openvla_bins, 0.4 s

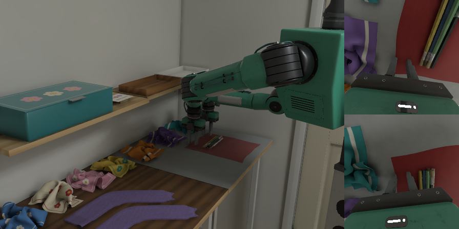R 188 98 1960, -1 95 30, 87 16 -47, 28. L 104 137 1828, -3 96 29, 87 17 -47, 27. Base. Camera 689, 3 -95 -30

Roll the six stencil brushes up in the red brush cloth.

128 133 129 127 128 130 64 128 134 130 128 128 128 62 128 128 128
